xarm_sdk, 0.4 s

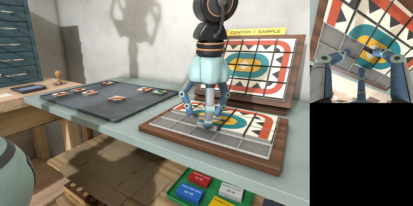R 377 -325 46, 8 4 -100, -3 -100 -4, 63, tips 0 -39 147, 34 20 147, -35 20 147. Base. Camera -68 -480 229, 78 54 -31, 56 -83 -1
arm.set_servo_cartesian([377.5, -325.3, 45.6, -177.5, -4.7, -1.8])
arm.set_gripper_position(377)
arm.move_thumb(0.0, -38.7, 146.6)
arm.move_index(34.3, 19.6, 146.5)
arm.move_middle(-34.7, 20.2, 146.5)
base.move(0.0, 0.0, 0.0)

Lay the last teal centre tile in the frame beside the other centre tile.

arm.set_servo_cartesian([388.8, -325.8, 45.8, -177.5, -4.7, -1.8])
arm.set_gripper_position(372)
arm.move_thumb(0.0, -38.5, 146.1)
arm.move_index(34.0, 19.8, 146.5)
arm.move_middle(-33.8, 19.2, 146.5)
base.move(-0.1, 0.0, 0.0)
